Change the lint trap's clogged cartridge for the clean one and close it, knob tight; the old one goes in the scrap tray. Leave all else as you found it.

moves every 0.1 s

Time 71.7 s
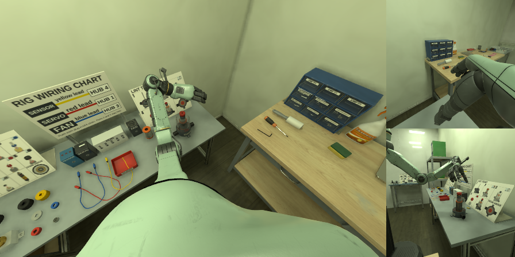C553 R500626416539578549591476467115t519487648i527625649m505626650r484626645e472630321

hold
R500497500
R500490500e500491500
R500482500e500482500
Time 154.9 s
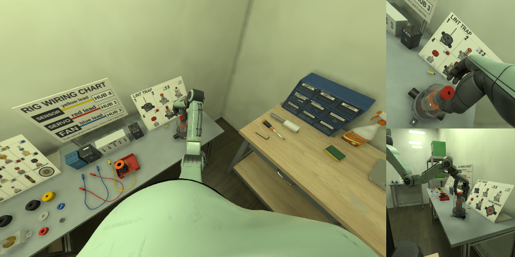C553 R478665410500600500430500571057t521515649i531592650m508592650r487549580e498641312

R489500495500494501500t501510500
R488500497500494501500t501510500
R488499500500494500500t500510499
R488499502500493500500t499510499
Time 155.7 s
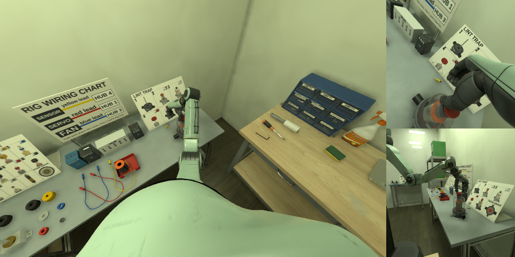C553 R469666409500600500418500557047t524525648i531592650m508592650r487549580e496638315

R495499508500493500500t494501500
R497499508501493500500t493499500
R499500509501493500500t492496500
R501500509500494500500t493494500
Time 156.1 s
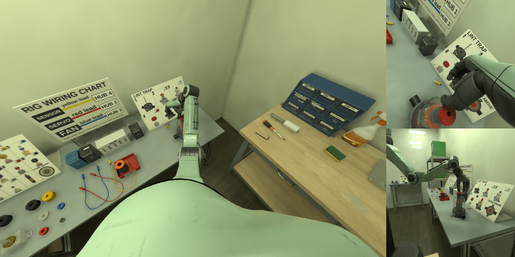C553 R467665412500600500412500548045t522528648i531592650m508592650r487549580e496635320

R504500508500494500500t493493500
R506500508500493500500t494491500
R508501506500493500500t494489500
R509501505500493501500t496487500
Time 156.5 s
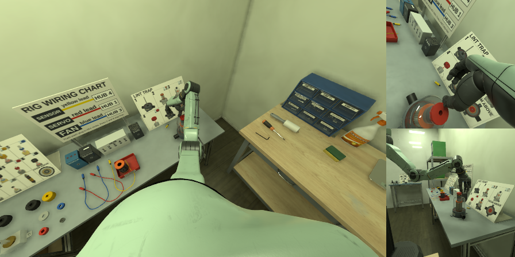C553 R468665414500600500408500539045t516528648i531592650m508592650r487549580e497630324

R510501503500494501500t498486501
R511501501500494500500t501486501
R512501498500494500500t503487501
R511501497500494500500t506489501
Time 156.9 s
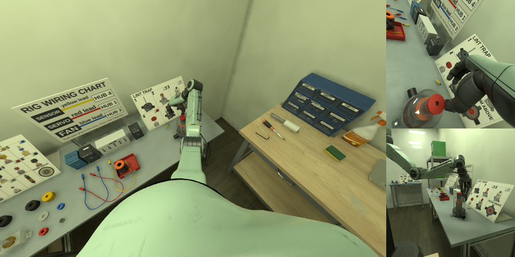C553 R471665415500600500404500529054t512519648i531592650m508592650r487549580e498626327

R509500495500494500500t507492501
R508500494500494500500t508496501
R508500493499494500500t508499501
R507500491499494500500t508502501
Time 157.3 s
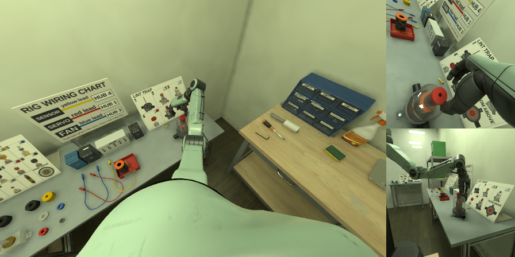C553 R475665413500600500402500519061t517512649i531592650m508592650r487549580e500625328

R506500490500494500500t507504500
R504500489500494500500t506505500
R501499489500494500500t505506500
R500499490500495500500t504507500
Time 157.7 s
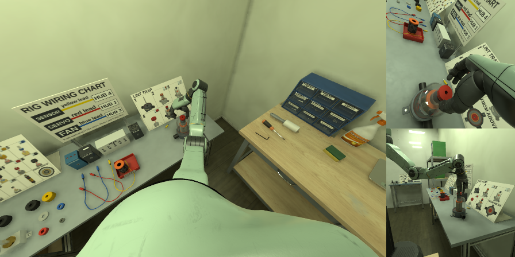C553 R477665409499600501400499510059t521513649i531592650m508592650r487549580e501626327

R499500494t503508500
Rt503509499
Rt502509499
Rt501510499
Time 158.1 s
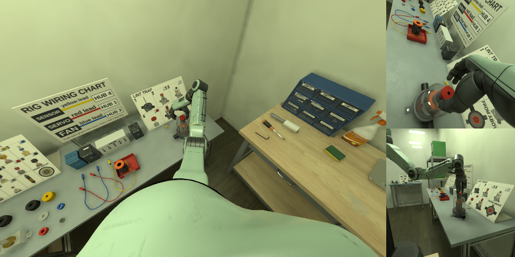C553 R477665408499600501400499507057t522515649i531592650m508592650r487549580e501627327

Rt501510499
R500499500t499503500i500497500m500497500
R503499499t498501500i500494500m500493500
R506499499i500491500m500490500
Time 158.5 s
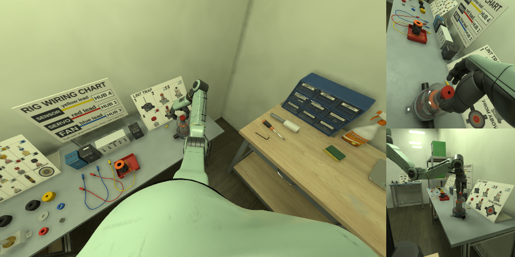C553 R478665407499600500400499507053t521517649i531589650m508589650r487549580e502627326

R508500500i500490500m500490500
R507500500t500508499i499499500m500499499
R505500500t501520498i499496499m500496498r500500497
R502500500500501500500t500502500i500499500m500498500r500499500
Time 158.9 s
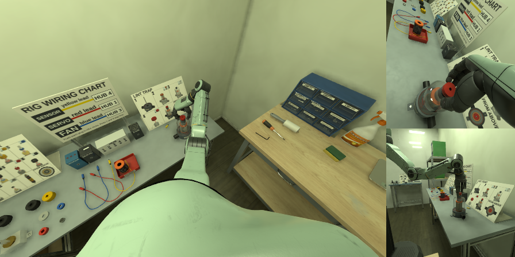C553 R481665407499600500400499508038t520525648i530582649m508582649r487549579e503627326

R500499500499503500500t499499501i500497501m500502501r500500501
R500499500500510499500t500503500i500499500m500499500r500500501
R501500500500524499500t501518496i499494498m500494497r500501497
R500501499500535500500t502528492i499489496m500488495r500500496
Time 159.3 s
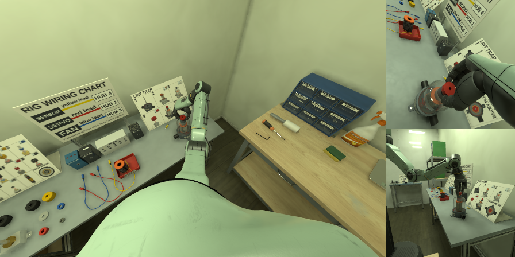C553 R481665407500600500404500526032t519529648i530580650m508580649r487549579e503631322

R500500499500539500500t503526492i499488496m500489496
R499500499500540500500t503525493i498486496m500487496r500500497
R499500500501540500500t504525493r500500497
R499500500501540500500r500500497
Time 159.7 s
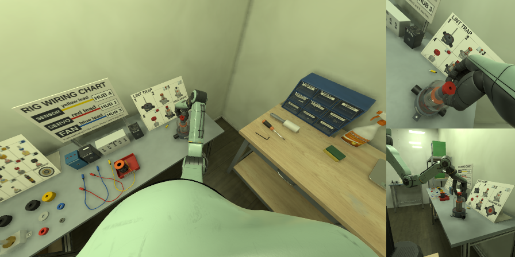C553 R481665407500600500436500577030t519531648i531580649m508579649r487549574e499643309

R499500499500539500500m499488496r500501497
R499500500500539499500
R499500500500539499500r500501497
R499500500500539499500
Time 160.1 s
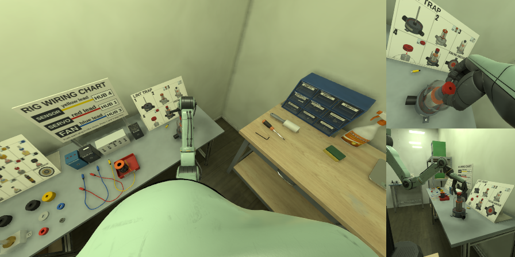C553 R481665407499600500483500599029t519531648i530580649m508579649r487550571e492648302

R500500500500539499500t505526493r500501497
R500500500500537499500
R500500500500523499500
R500500500500508499500t509526492r500501499
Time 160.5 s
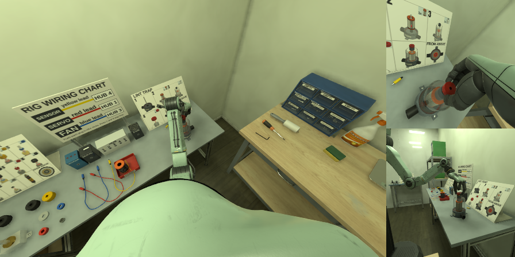C553 R481665407500600500538500593029t515531648i531579649m508580649r487551568e486648302

hold
hold
R500500500500500500500t505513497i499494498m500493497
Rt499500500i500499500m500499500r500499500
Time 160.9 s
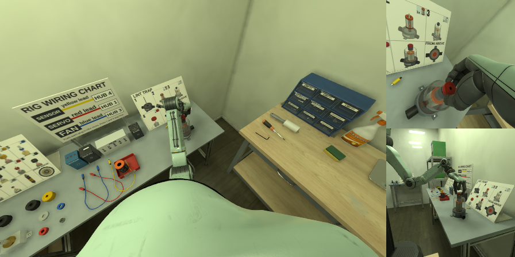C553 R481665407500600500538500592029t515531648i531579649m508580649r487552567e486648302

R500500500500499500500t500499500i500501500m500501500
R500498500
R500487499500501500500t501500500i500501500m500501500
R500474498500503501500i500501500m500501500
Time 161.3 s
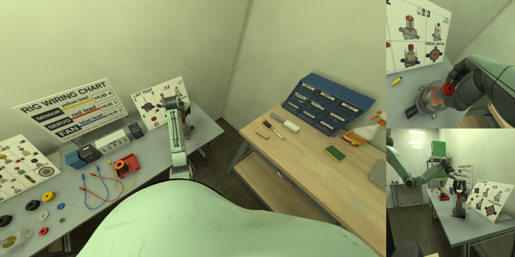C553 R481663407500600500538500593033t515529648i531581649m508582650r487551567e486647303

R501469495502503505500t500495500i500505500m500505500r500500501
R503470492505503510500t502492500i500509500m500509500r500499506
R504473489506502514500t503490500i500512500m500511500
R504474487506501516500t503489500i500512500m500512500r500499507
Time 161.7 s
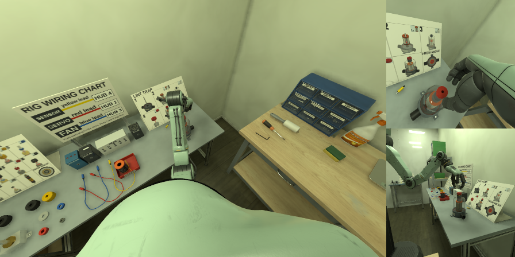C553 R481650404487599507542499591049t517522648i531590650m508590650r487550572e488647303

R505475486507501517500t502489500i500512500m500511500r500499506
R504477487507501516500t501488500i500512500m500511500r500499506
R502486492504500510500t501489500i500511500m500511500
Rt501490500i500510500m500510500
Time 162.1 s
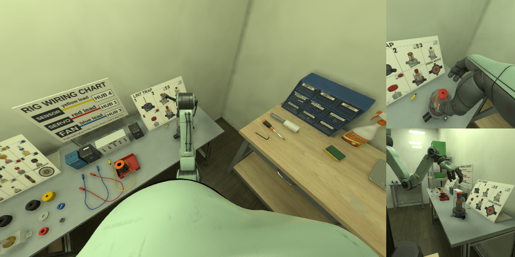C553 R482640400466593516543499590078t519508648i531605650m508604650r487548579e493649300

hold
R499500501
hold
hold
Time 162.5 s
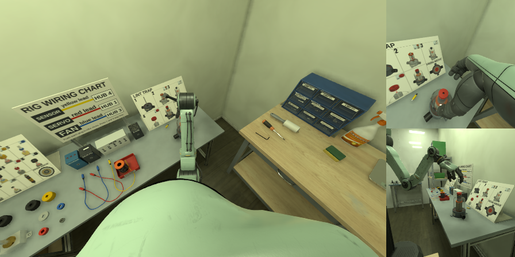C553 R482640399466593516543500590090t520502648i531611650m508610650r487548579e494649300

hold
hold
hold
hold
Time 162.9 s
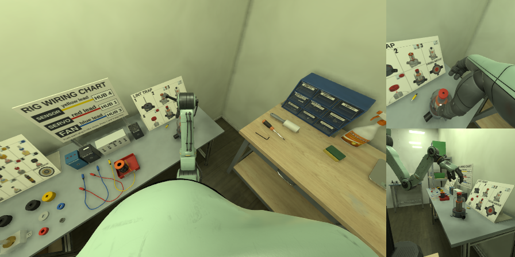C553 R482640399466593516543500590090t520502648i531611650m508610650r487548579e494649300

hold
hold
hold
hold
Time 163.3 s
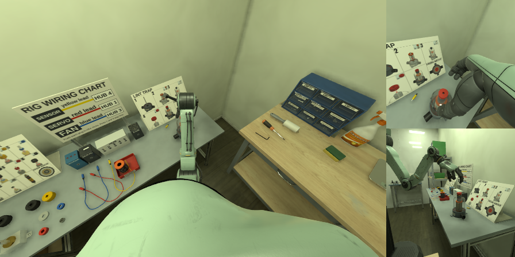C553 R482640400466593516543500591090t520502648i531611650m508610650r487548579e493649300

hold
hold
hold
hold
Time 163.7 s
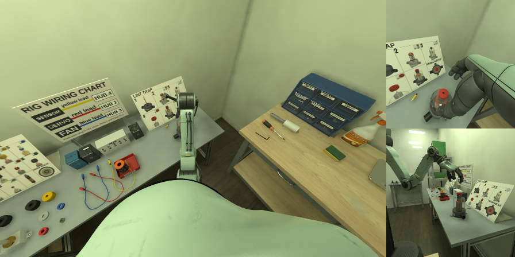C553 R482640399466593516543500590090t520502648i531611650m508610650r487548579e494649300

done
